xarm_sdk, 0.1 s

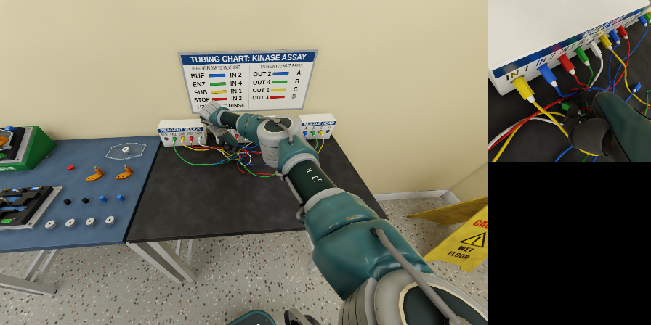R 709 -190 37, 0 34 -94, 1 -94 -34, 0, tips 32 78 95, 29 112 120, 5 40 64, -10 38 59, -22 38 54. Base. Head -24 46. Camera 129 -36 597, 63 -28 -72, -40 -91 0
arm.set_servo_cartesian([708.9, -190.0, 36.6, -160.3, -0.2, 0.6])
arm.set_gripper_position(0)
arm.move_thumb(32.5, 77.9, 94.8)
arm.move_index(28.8, 111.5, 120.1)
arm.move_middle(5.4, 40.3, 64.0)
arm.move_ring(-9.7, 37.6, 59.1)
arm.move_little(-21.8, 37.8, 54.0)
base.move(0.0, 0.0, 0.0)
head.move(-23.8, 46.0)

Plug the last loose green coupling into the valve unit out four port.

arm.set_servo_cartesian([712.0, -185.0, 36.5, -160.2, -0.2, 0.7])
arm.move_thumb(32.4, 77.9, 94.8)
arm.move_index(29.5, 109.6, 121.1)
arm.move_middle(5.9, 40.3, 63.8)
arm.move_ring(-9.7, 37.7, 58.9)
arm.move_little(-21.6, 37.8, 54.0)
base.move(0.2, 0.2, 0.0)
